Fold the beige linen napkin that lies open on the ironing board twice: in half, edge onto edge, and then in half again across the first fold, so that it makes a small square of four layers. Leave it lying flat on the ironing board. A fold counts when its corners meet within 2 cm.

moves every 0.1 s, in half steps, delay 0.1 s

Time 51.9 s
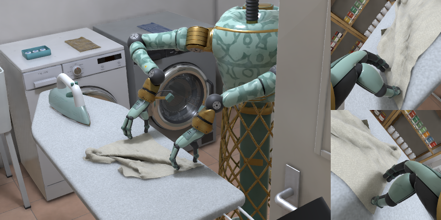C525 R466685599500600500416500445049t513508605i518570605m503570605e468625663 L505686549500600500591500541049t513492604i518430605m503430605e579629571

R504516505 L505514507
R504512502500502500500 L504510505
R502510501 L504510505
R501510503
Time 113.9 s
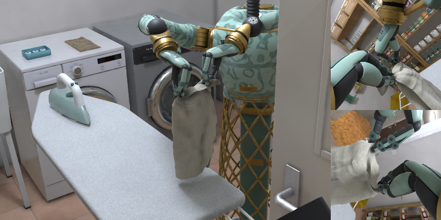C525 R502618523487589455565474429000t512535604i519543606m504534603e484595611 L520614532465588469567547558000t512470606i518461604m503461606e605582575

hold
hold
hold
hold
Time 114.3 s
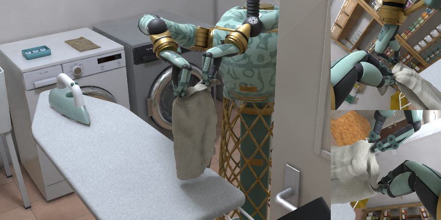C525 R502618523487589455565474429000t512535604i519543606m504534603e484595611 L520614532465588469567547558000t512470606i518461604m503461606e605582575

hold
hold
hold
hold
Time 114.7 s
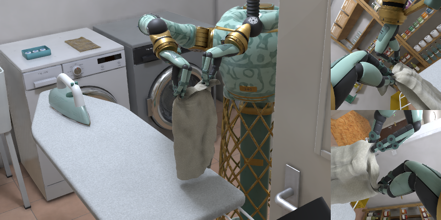C525 R502618523487589455565474429000t512535604i519543606m504534603e484595611 L520614532465588469567547558000t512470606i518461604m503461606e605582575

hold
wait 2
R507498492495500502500 L504512493497500501500
R508496481492500502500 L505524482496500503500e495526479
R505498478492500502500 L505530475498500504500
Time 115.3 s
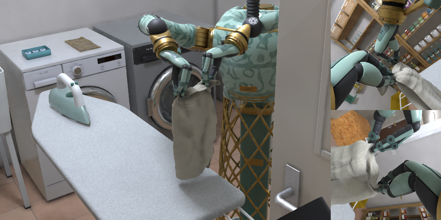C525 R502618522487588454565473429000t512535604i519543606m504534603e485595611 L520615531465588469567547558000t512470606i518461604m503461606e605582575

R504498480490500501500 L503530474498500504500
R501498485490500501500 L499526481495500504500
R498500492492500502500 L498524492495500504500
R493508508497500501500 L493524508
